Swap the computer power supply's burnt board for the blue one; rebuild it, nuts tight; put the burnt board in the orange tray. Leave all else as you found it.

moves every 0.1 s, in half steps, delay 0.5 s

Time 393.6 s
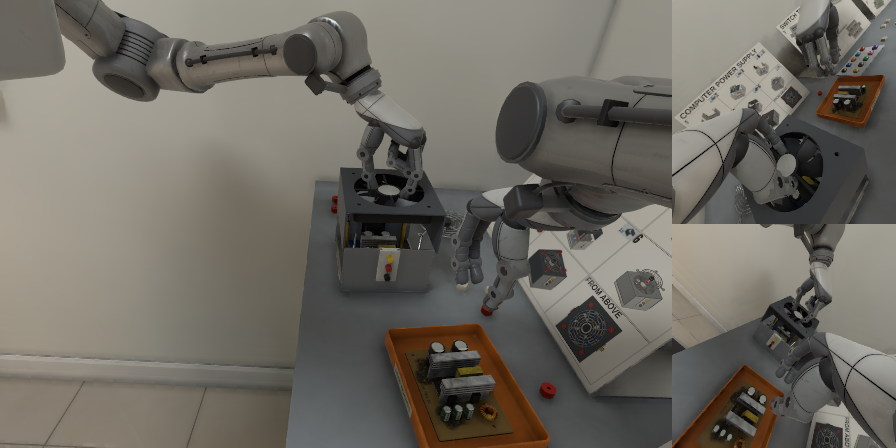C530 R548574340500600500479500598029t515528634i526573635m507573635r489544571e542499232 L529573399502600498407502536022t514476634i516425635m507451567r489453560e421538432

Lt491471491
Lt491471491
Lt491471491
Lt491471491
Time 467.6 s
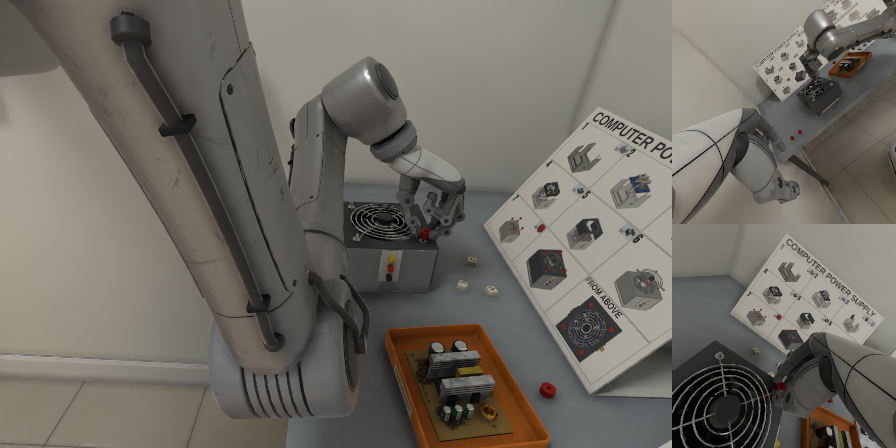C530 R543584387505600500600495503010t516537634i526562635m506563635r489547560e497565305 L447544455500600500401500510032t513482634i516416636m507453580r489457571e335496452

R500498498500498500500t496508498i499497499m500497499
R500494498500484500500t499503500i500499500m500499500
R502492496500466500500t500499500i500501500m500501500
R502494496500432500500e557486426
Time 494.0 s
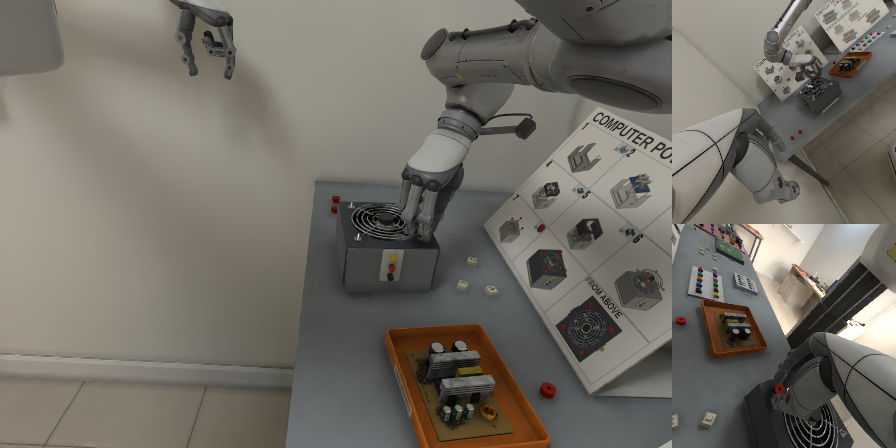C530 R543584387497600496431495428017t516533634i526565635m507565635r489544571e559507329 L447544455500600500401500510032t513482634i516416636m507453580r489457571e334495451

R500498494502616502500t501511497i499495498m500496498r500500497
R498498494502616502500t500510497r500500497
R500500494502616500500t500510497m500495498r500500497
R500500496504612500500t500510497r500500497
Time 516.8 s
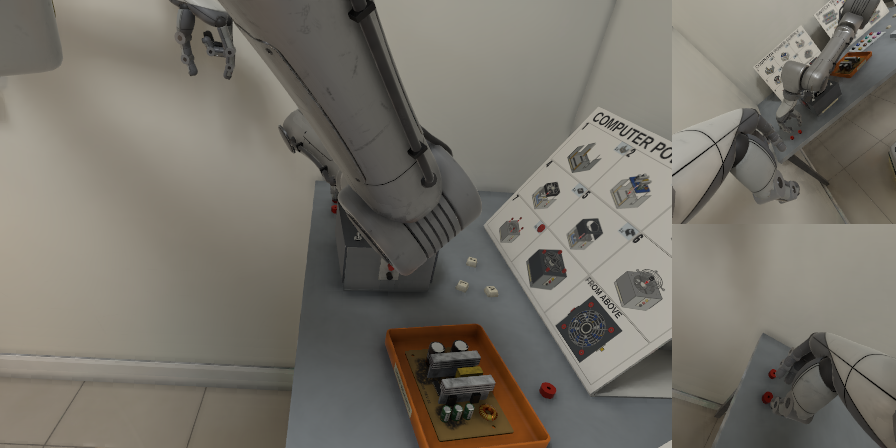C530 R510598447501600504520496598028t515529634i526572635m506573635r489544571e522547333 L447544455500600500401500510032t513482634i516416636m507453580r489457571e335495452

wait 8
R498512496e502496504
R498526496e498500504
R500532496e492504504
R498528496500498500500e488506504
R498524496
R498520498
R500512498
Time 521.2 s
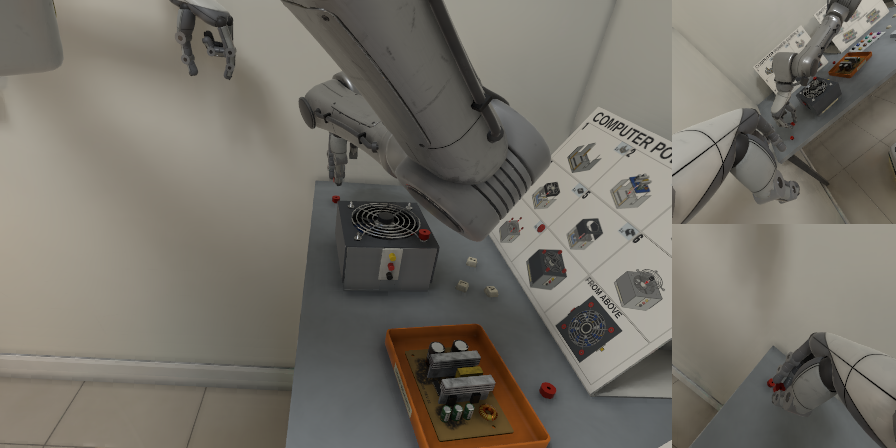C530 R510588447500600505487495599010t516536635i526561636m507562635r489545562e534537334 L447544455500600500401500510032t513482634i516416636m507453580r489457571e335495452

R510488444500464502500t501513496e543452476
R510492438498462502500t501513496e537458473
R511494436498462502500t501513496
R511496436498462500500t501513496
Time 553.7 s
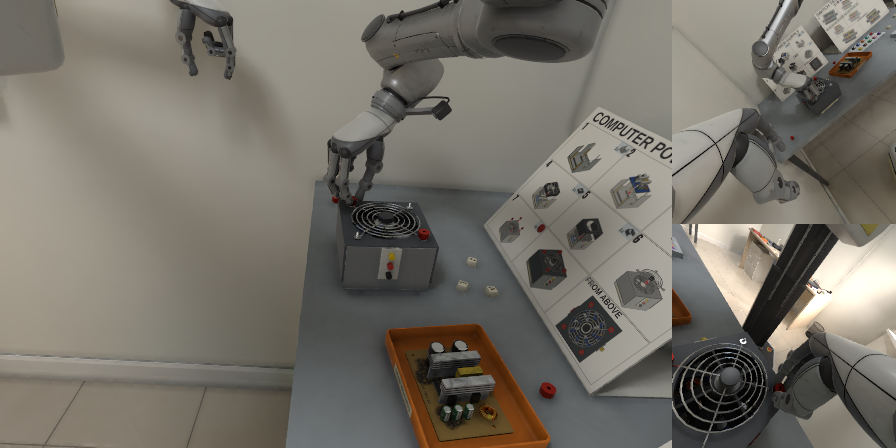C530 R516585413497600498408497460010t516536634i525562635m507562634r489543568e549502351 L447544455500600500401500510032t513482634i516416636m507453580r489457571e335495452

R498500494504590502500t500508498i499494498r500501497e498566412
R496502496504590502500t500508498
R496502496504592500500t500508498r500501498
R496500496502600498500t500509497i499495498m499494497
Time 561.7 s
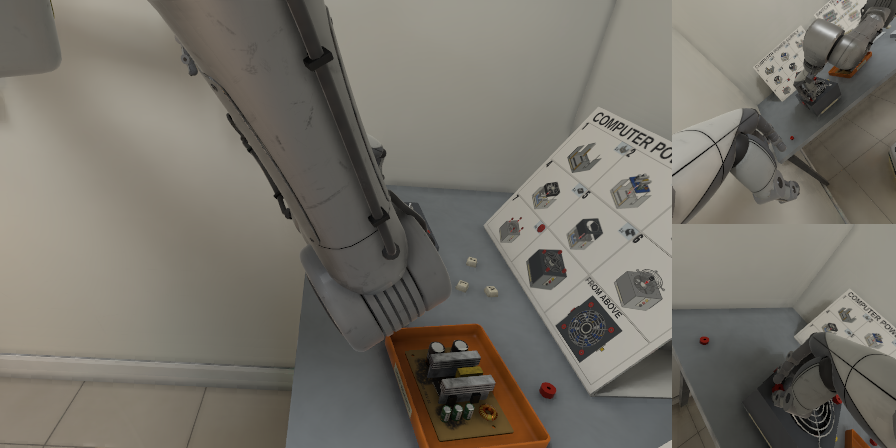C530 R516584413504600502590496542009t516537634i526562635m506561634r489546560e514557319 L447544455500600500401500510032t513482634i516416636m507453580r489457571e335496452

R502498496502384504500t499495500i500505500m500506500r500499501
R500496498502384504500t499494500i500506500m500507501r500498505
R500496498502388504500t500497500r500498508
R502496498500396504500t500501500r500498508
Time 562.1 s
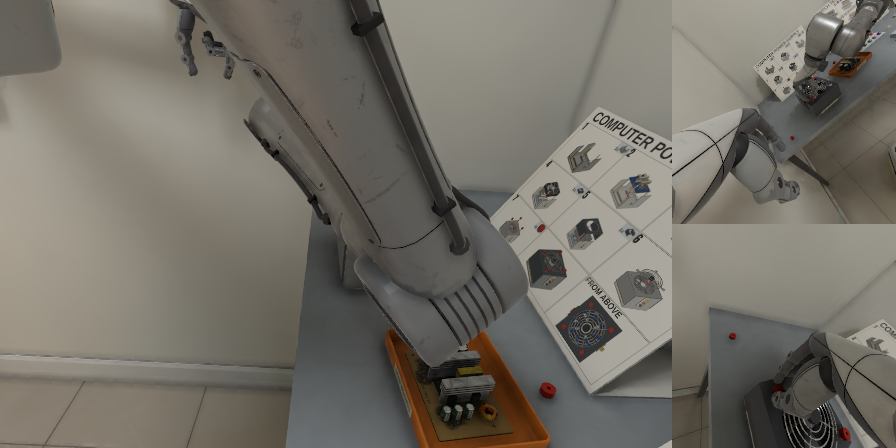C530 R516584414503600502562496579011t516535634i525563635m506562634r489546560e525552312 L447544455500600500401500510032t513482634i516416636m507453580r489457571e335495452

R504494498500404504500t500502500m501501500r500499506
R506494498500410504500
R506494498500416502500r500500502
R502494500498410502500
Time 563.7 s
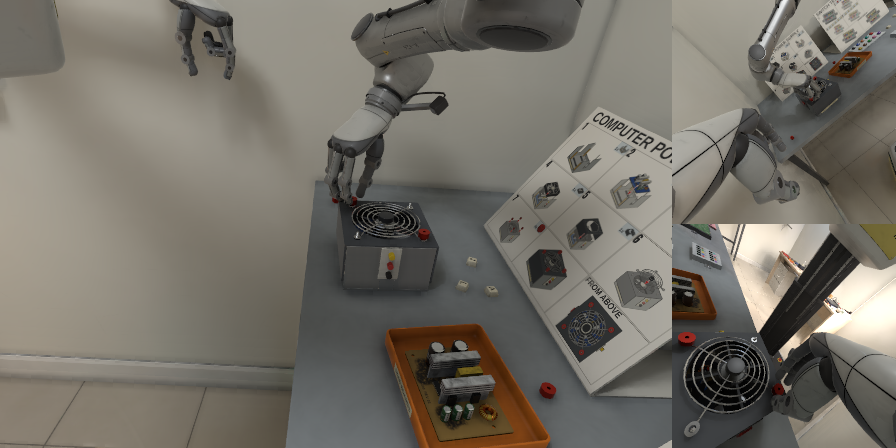C530 R516584414496600498434496425023t515531634i525570635m507570635r489543571e546500356 L447544455500600500401500510032t513482634i516416636m507453580r489457571e334495452

R498502498500502498500t500503500i500497500m500497500
R498504498500504498500t501504500i500495500m500495500
R500502498500506500500t501504500
R500500496500506500500t501504500i500495500m500495500
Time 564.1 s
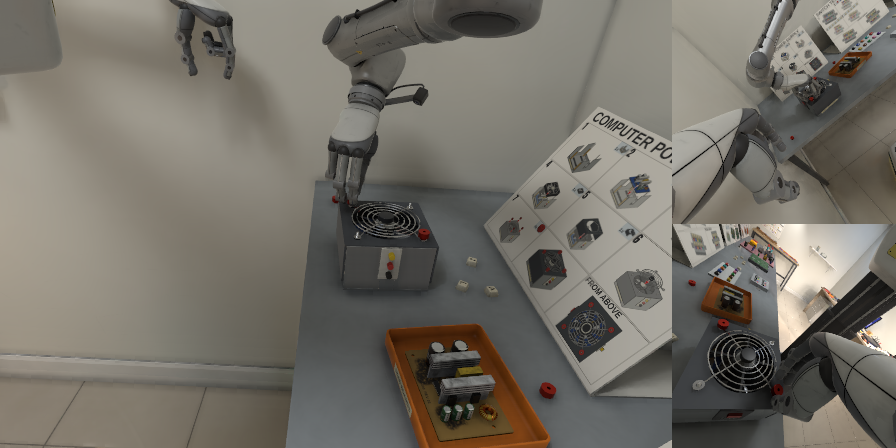C530 R516584413498600496460496408023t515531634i525570635m507570635r489543571e540499364 L447544455500600500401500510032t513482634i516416636m507453580r489457571e335495452

R500500496500508500500t501503500i500495500m500495500
R500498496500516500500t500499500i500499500m499500500
R500498496500536500500t500504499i500499499m499499499
R500500496500560500500t501509497i499497498m499497498r500500497
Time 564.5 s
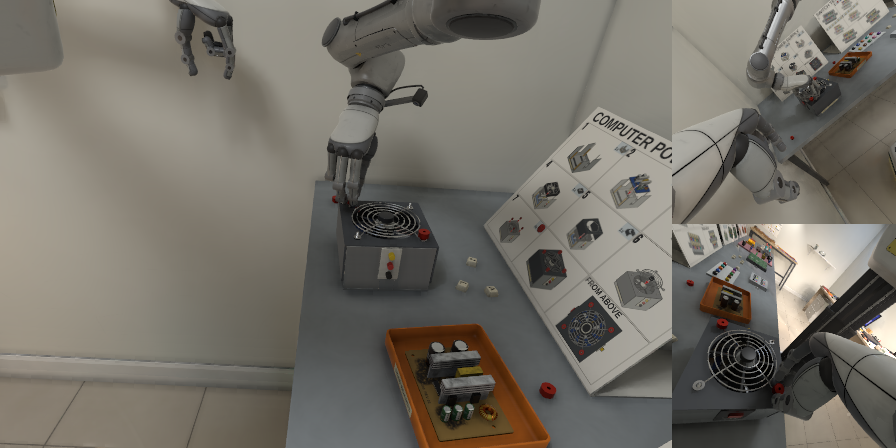C530 R516584414499600496459496409017t516534634i525566635m507566635r489543571e539499364 L447544455500600500401500510032t513482634i516416636m507453580r489457571e334495451

R500500496502584502500t501511497i499496498m500496498e544504450
R502498496502604502500t501510497r500500497
R502498494502614502500t501510497i499495499m500497499r500500497
R500498494502616502500t500509497r500500497e562506396
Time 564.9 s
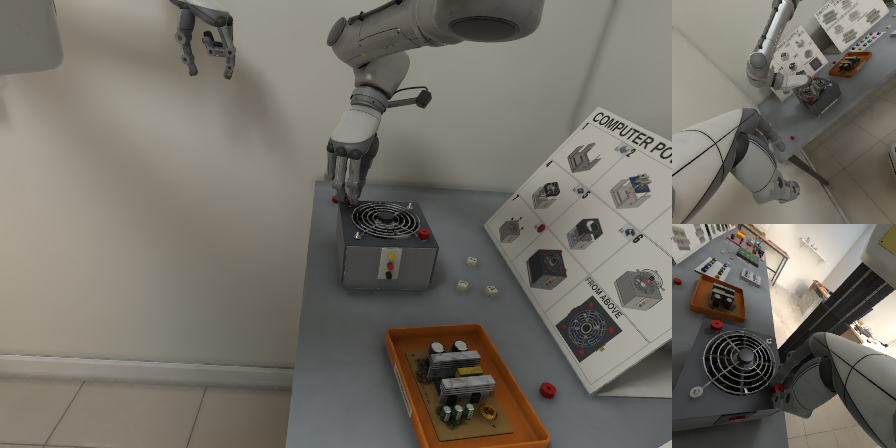C530 R516584414499600496450496414013t516534634i525563636m507563635r489543571e540500363 L447544455500600500401500510032t513482634i516416636m507453580r489457571e334495451

R500498494502616502500t500509498r500500497
R500500496502614500500t500509498r500501497
R500500496502604502500t500509498i499494498r500501497e537486419
R500500496504590502500t500509498r500501497e525496433
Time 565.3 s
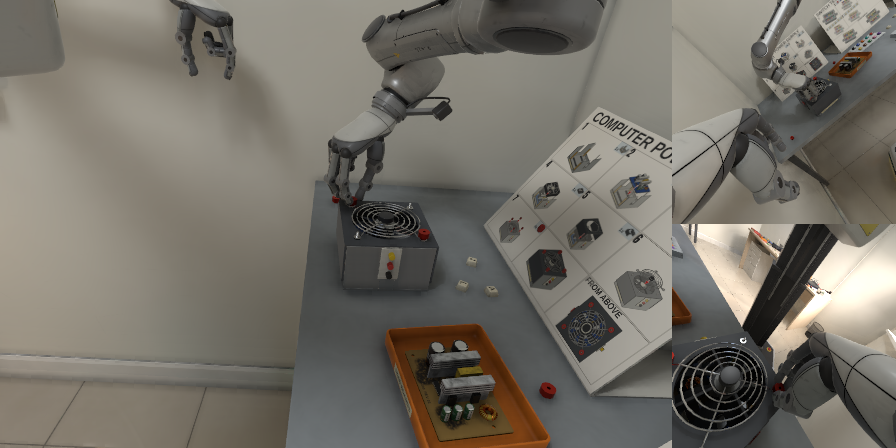C530 R516585414497600498408496460010t516537634i525563635m506562634r489543568e549500352 L447544455500600500401500510032t513482634i516416636m507453580r489457571e335495452

R498500496504582502500t500509497e507544422
R496500496504582502500t500508497r500501498
R496500496504584500500t500509497
R494500496504592500500t500509497m500498499r500502499
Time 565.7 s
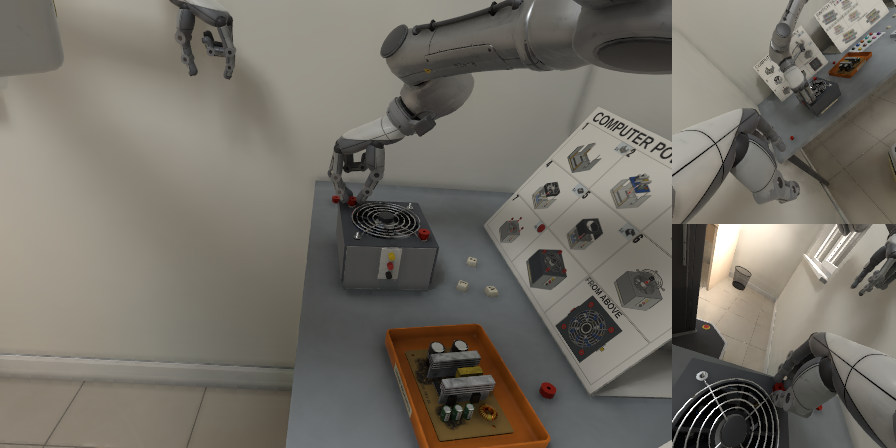C530 R516585414498600500408498540010t516537634i525563635m506561634r489544564e561500331 L447544455500600500401500510032t513482634i516416636m507453580r489457571e334495451

R496500498504604498500t500509497
R496500498504614498500t500509497
R498500498502618498500t500509497
R498500500502618498500t500510497i499494498
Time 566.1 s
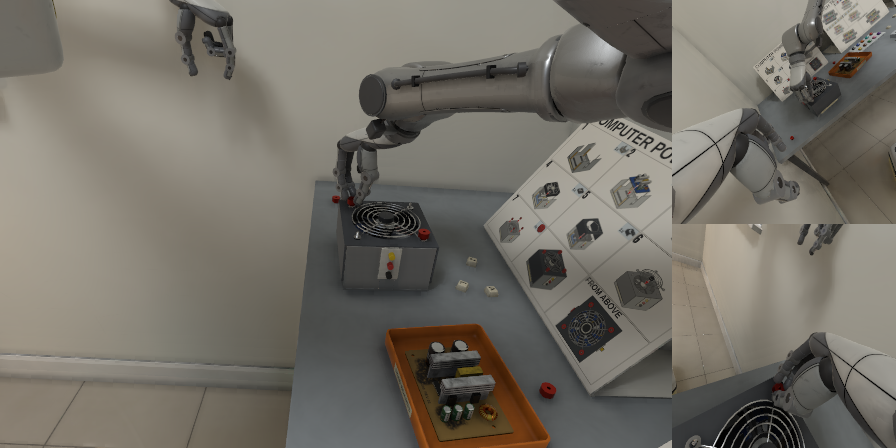C530 R516584414497600502447497585009t516537634i525563635m506561634r489545561e563506316 L447544455500600500401500510032t513482634i516416636m507453580r489457571e334495452

R498500500500616496500t500509498
R498500500500604496500t499505499i499496499m500500501e389562572
R498500500498584496500t499506499i499497499r500499502
R498500498498556496500t499506498
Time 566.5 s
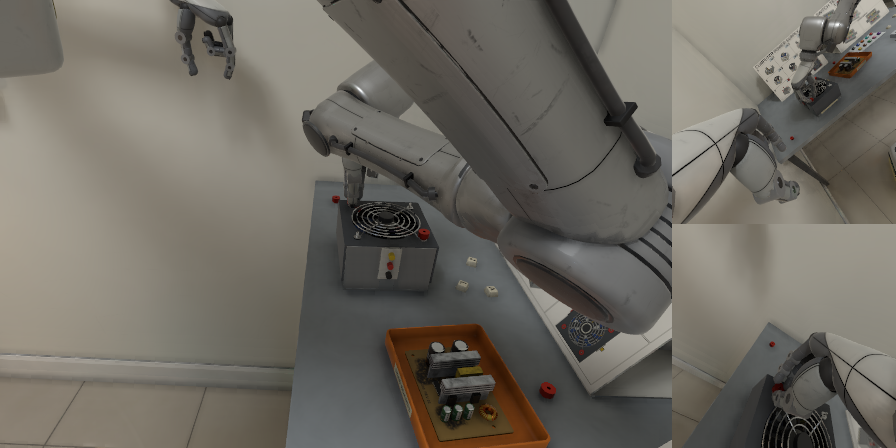C530 R516584413499600504519497598009t516537633i525563635m506561634r489547560e547534304 L447544455500600500401500510032t513482634i516416636m507453580r489457571e334495452

R500500498498526498500t500507498r500499503
R500500498500508498500t499507498
Rt499506499
Rt499506499i500497499
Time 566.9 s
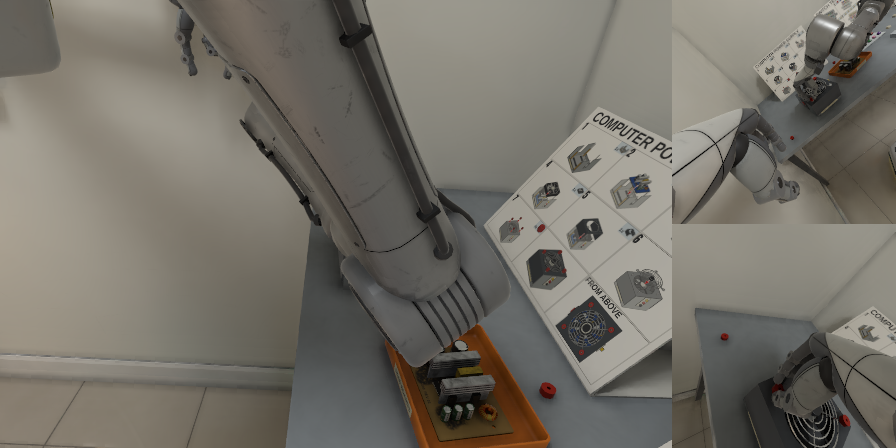C530 R516584413502600503585496552010t516536634i525562635m506560634r489546561e519555316 L447544455500600500401500510032t513482634i516416636m507453580r489457571e335496452

R500498498500492500500t500503499i500498499
R500494498500476500500t500500499i499500500
R502494498500448500500t500499500i500501500m500501500e557476466
R502496498500416500500t500499500i500501500
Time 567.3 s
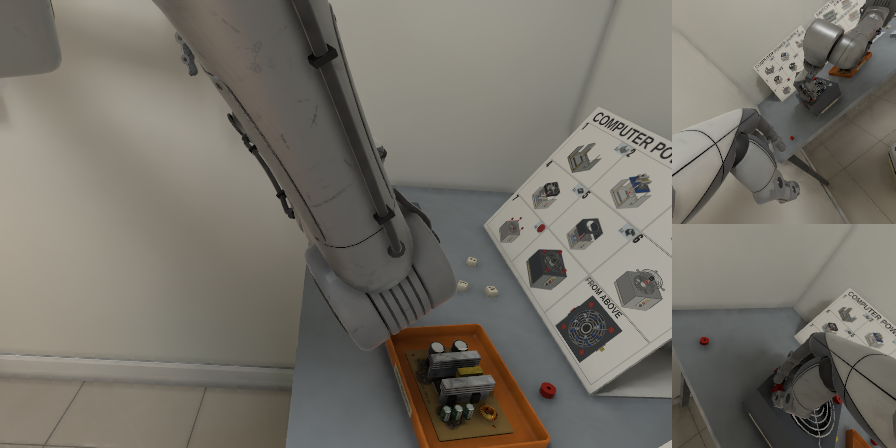C530 R516584413503600502591496542009t516536634i525562635m506561635r489545563e515556319 L447544455500600500401500510032t513482634i516416636m507453580r489457571e335496452

R502498496500394500500t500498500i500502500m500502500e615434437
R500498496500386500500i500502500m500502500
R500496496502384502500t499495500i500505500m500505500
R500496498502384504500t499496500i500505500m500506500r500499502
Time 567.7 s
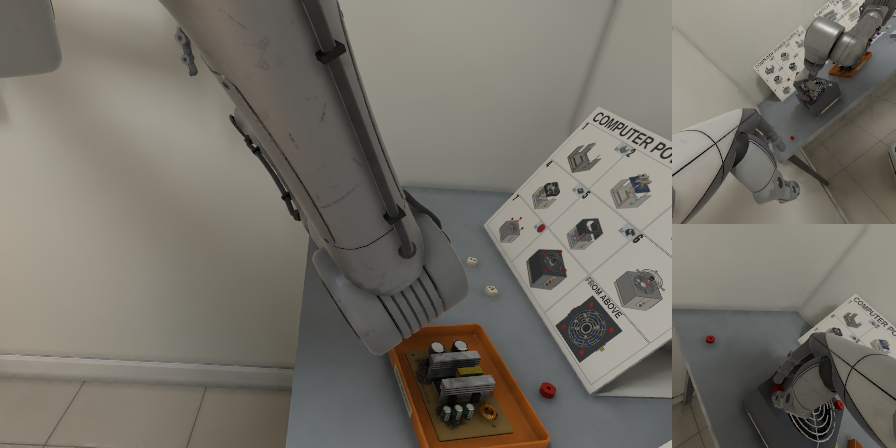C530 R516584414503600503585496552010t516536634i525562635m506561635r489545564e517556317 L447544455500600500401500510032t513482634i516416636m507453580r489457571e335496452

R500496498500388504500t500498500i500505500m500506500r500499504e609356522
R502496498500398504500r500499505
R504496498500406504500r500499505
R506494498500412504500e542360590
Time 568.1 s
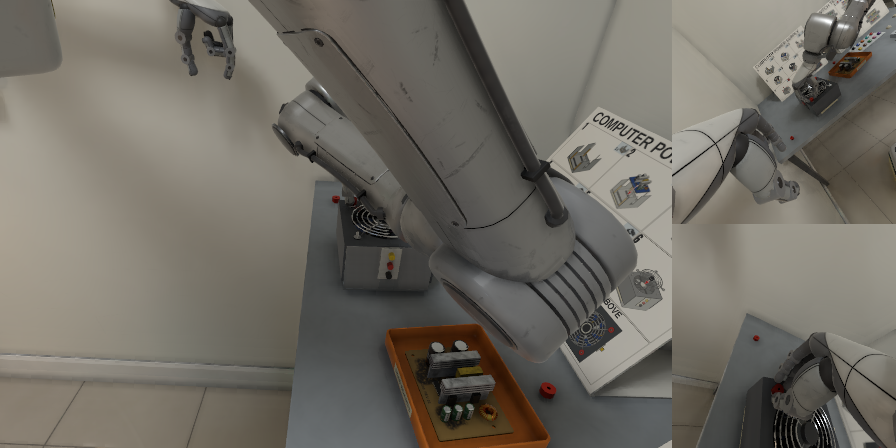C530 R516584414503600503527496596014t516534634i525564635m506563635r489545564e538544306 L447544455500600500401500510032t513482634i516416636m507453580r489457571e335496452

R508494498500418504500t500499501
R504496498498416502500r500500501e489466578
R498494498498402502500
R494494498498388502500m501501501
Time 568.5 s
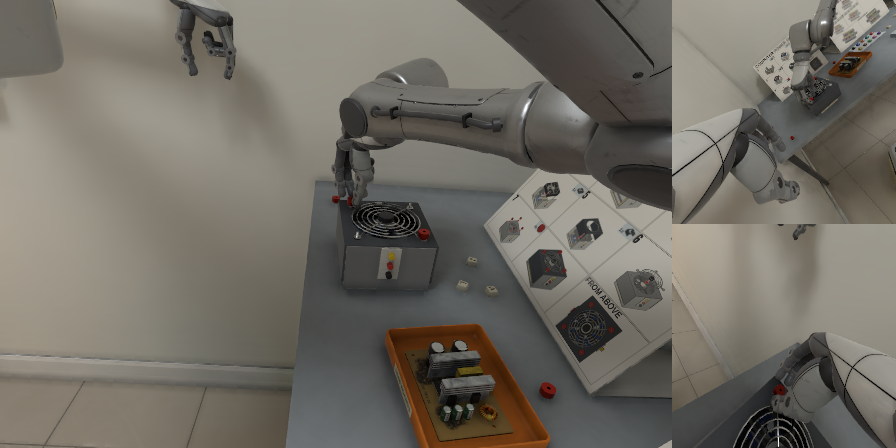C530 R515584413500600503452497588022t515531634i525570635m506569635r489544568e559517310 L447544455500600500401500510032t513482634i516416636m507453580r489457571e334495452

R494494500498382502500
R494496500496382502500
R494496500496384500500e427496619
R496496500496384498500
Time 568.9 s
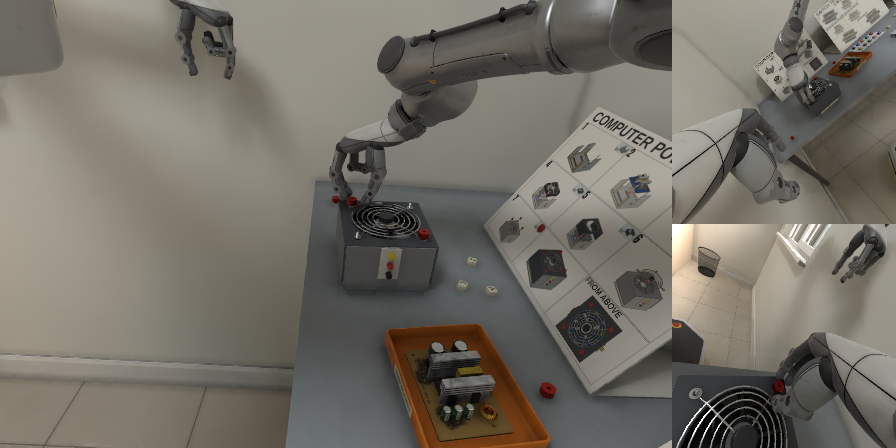C530 R517584413498600502410497544023t515531634i525570635m506570635r489544571e563498325 L447544455500600500401500510032t513482634i516416636m507453580r489457571e335495452

R498496498498384496500
R498498498498398498500e437492572
R498498498498438498500
hold
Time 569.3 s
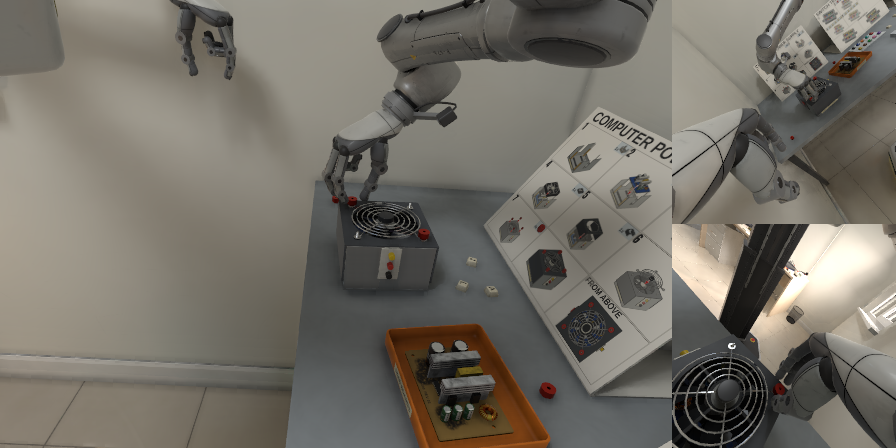C530 R516584413495600499407495463024t515531635i525570635m507571636r489544571e553501344 L447544455500600500401500510032t513482634i516416636m507453580r489457571e334495451

hold
hold
R500500496498502498500t501504500i500499501m500497500
R500504496500504498500t501506500i500497501m500494500
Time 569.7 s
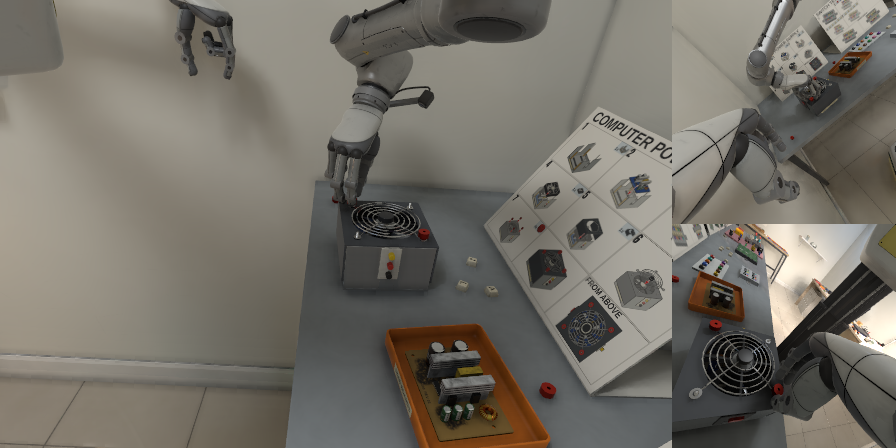C530 R516584414497600497457496410024t515531635i525570635m507571636r489544571e541500362 L447544455500600500401500510032t513482634i516416636m507453580r489457571e334495452

R498502496500506500500t501506500i500496501
R500500496500506500500t501505500i500494500m500494500
R500498496500508500500t500500499i500493499m500495499
R500498496500516500500t501505499i500497499m500498499
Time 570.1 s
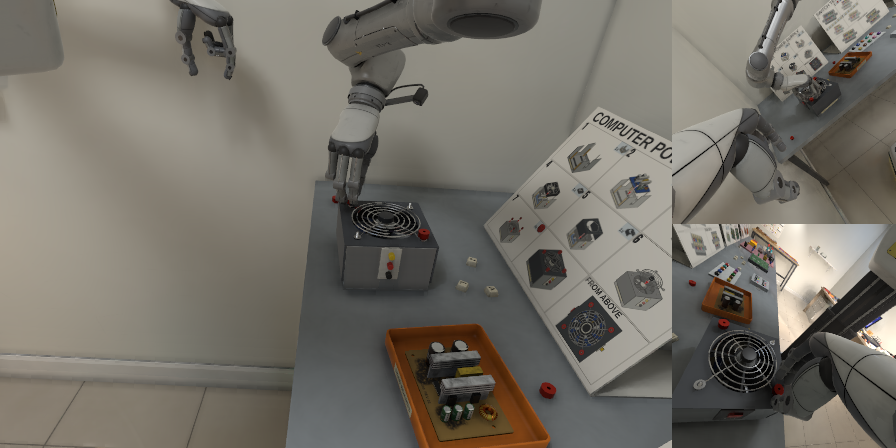C530 R516584414498600496460496408024t515531635i525570635m507571636r489544571e539499364 L447544455500600500401500510032t513482634i516416636m507453580r489457571e335495452

R500498496500536500500t501510497i500497498m499497498r500500497
R500500496502560500500t501514496i499497498m499496497
R500500496502584502500t501513496r500500497e544506448
R502500494502604502500t501513496i499496499m500497499r500500497
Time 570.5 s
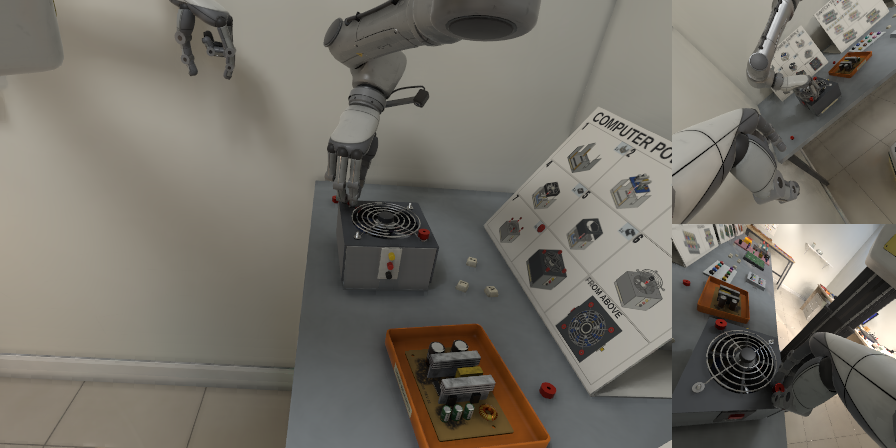C530 R516584414499600496456495410013t516535635i525565636m507564636r489544571e539499364 L447544455500600500401500510032t513482634i516416636m507453580r489457571e334495451

R502498494500614502500t501512497r500500497
R500498494500616502500t501511497r500500497e560506398
R500500494502616502500t500511497i499495498r500501497
R500500494502614500500t500511497r500501497e550488400
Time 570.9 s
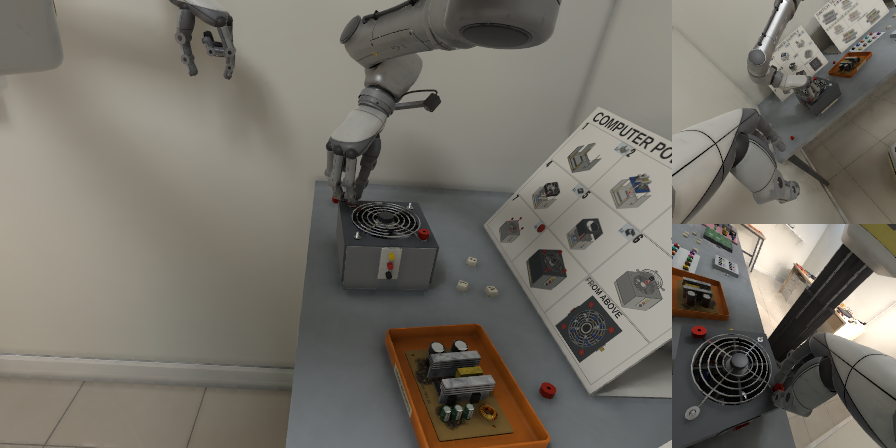C530 R516584414498600497430496428010t516537634i525563635m506562634r489544568e543501360 L447544455500600500401500510032t513482634i516416636m507453580r489457571e334495452

R500500494504602500500t500511497r500501497
R498500496504590502500t500510497
R496502496504584502500t500510497r500501498e505546422
R496500496504582502500t500510497i499494499
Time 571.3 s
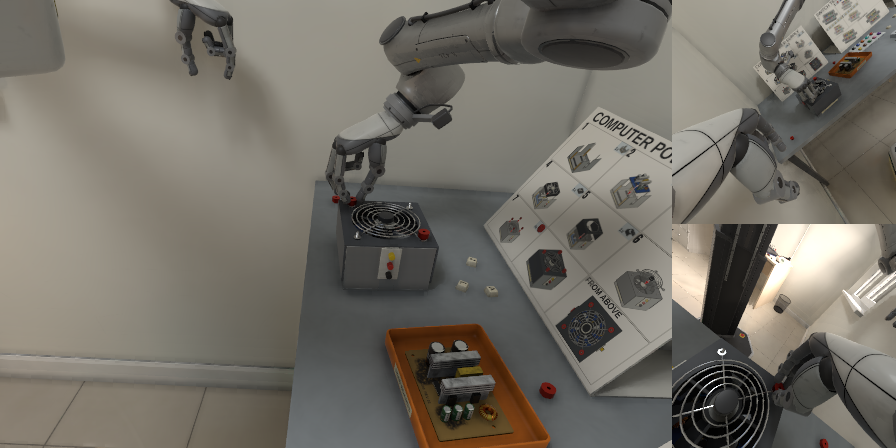C530 R516584414497600499400497501009t516538634i525563635m507562635r489544565e555501342 L447544455500600500401500510032t513482634i516416636m507453580r489457571e334495451

R496500496504584502500t499506498i499496499m500499500r500501499
R494502498504592500500t499507498r500500501
R496502498502604498500t499506498r500500502
R498502498502614498500t499506498r500499503
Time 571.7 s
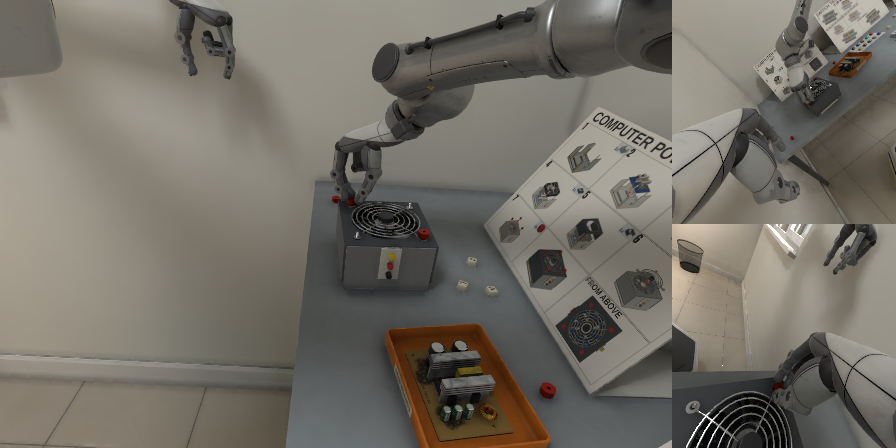C530 R516584413498600501425497566008t517539634i525564635m507562635r489545562e564498324 L447544455500600500401500510032t513482634i516416636m507453580r489457571e334495451

R498502500502616498500t499506498i500497499
R498502500502616496500t499506498
R500500500500618496500t499507498r500500501
R500500498500606496500t499508498e387564569
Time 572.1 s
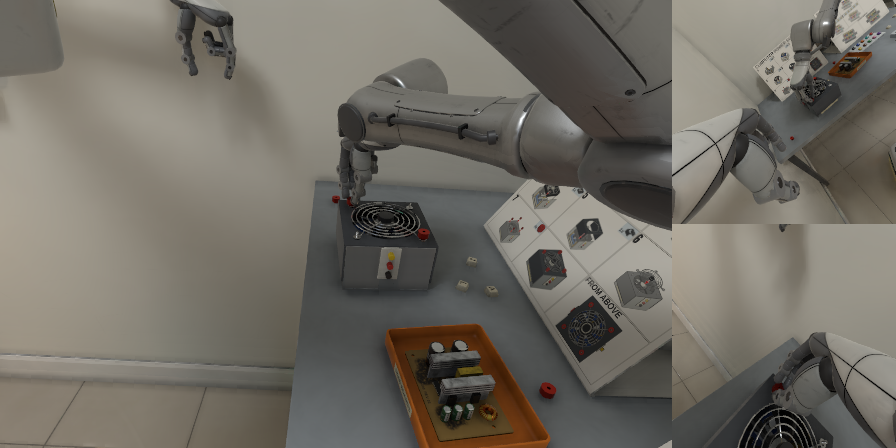C530 R516584413498600503478497598009t516538634i525563635m507562635r489546561e558519308 L447544455500600500401500510032t513482634i516416636m507453580r489457571e334495451

R498500498500584496500t499508498m500501500
R498502498498554496500t499507498m501500500
R500502498498526498500t499506498
Rt498505499m500498500
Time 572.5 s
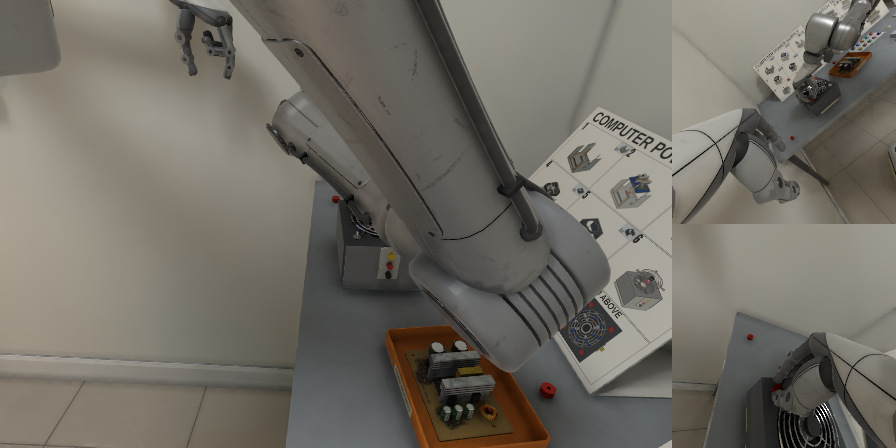C530 R516584413501600504557497582009t516537634i526563635m507561635r489545563e535546307 L447544455500600500401500510032t513482634i516416636m507453580r489457571e335495452

Rt498505499
Rt498505498m499498499
R500500498500492498500t499503499i500499500m500500499
R500496498500478498500t500500499i500501500m501501500
